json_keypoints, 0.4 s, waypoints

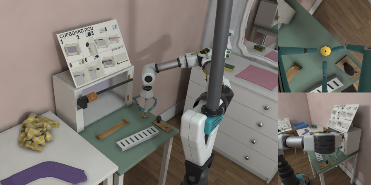R 529 -285 16, 0 -1 -100, -99 -11 0, 49, tips 0 -31 170, 27 15 170, -27 16 171. Base. Camera -282 939 1133, 49 -68 -54, -79 -61 7
{"arm": {"points": [529.1, -284.8, 135.8, 564.0, -281.5, 15.9, 495.0, -289.4, 15.7], "thumb": [0.0, -30.9, 170.2], "index": [27.1, 15.4, 170.3], "middle": [-27.0, 15.7, 171.2]}, "base": [0.0, 0.0, 0.000]}

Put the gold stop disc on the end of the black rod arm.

{"arm": {"points": [527.3, -286.0, 120.2, 562.2, -282.6, 0.3, 492.8, -290.1, 0.2], "index": [27.4, 15.5, 170.3], "middle": [-26.9, 15.7, 170.4]}}
